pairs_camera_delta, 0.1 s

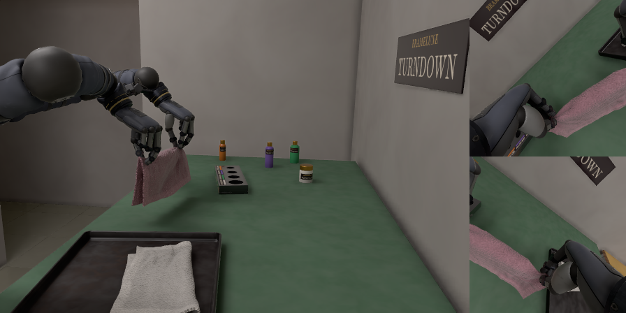R -216 7 1048, 3 98 21, 96 3 -27, 1, tips 14 30 124, 21 46 124, 7 45 125, -10 43 56, -22 42 51. L -160 -35 1242, 4 98 20, -96 -2 27, 0, tips 16 -31 124, 22 -46 124, 4 -44 124, -10 -43 56, -22 -42 50. Base. Camera 404, 1 -98 -21

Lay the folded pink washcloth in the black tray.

R: position x=+0 y=+0 z=+0 grip=-1 thumb thumb_x=+3 thumb_y=+21 thumb_z=-7 index index_x=-1 index_y=-9 index_z=-4 middle middle_x=-3 middle_y=-9 middle_z=-5 ring ring_x=+0 ring_y=+0 ring_z=+0 little little_x=+1 little_y=-1 little_z=+1 | L: position x=+0 y=+0 z=+0 thumb thumb_x=+1 thumb_y=-20 thumb_z=-7 index index_x=-2 index_y=+9 index_z=-3 middle middle_x=+1 middle_y=+7 middle_z=-4 ring ring_x=+0 ring_y=+0 ring_z=+0 little little_x=+1 little_y=+1 little_z=+1 | base forward=+0 left=+0 turn_left=+0.0
